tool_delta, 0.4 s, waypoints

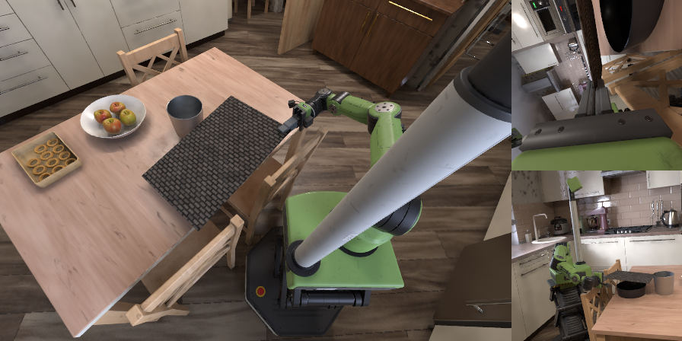R 150 615 572, -75 17 -64, 18 98 4, 6. Camera 1524, 7 84 54, 100 -8 0

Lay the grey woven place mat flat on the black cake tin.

R513522450500500499495
